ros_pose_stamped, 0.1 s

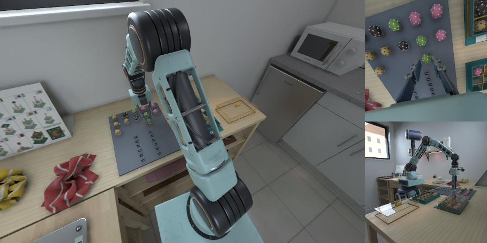R 558 108 69, 1 -1 -100, 10 -100 2, 34. Base. Camera -7 107 626, 62 -23 -75, -35 -93 0
pose: {position: {x: 0.5584, y: 0.1076, z: 0.0687}, orientation: {x: 0.999, y: 0.048, z: 0.004, w: 0.007}}
gripper: {position: 0.0337}
base: {forward: 0.0000, left: 0.0000, turn_left: 0.000}

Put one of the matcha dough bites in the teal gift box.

pose: {position: {x: 0.5590, y: 0.1063, z: 0.0637}, orientation: {x: 0.999, y: 0.052, z: 0.005, w: 0.003}}
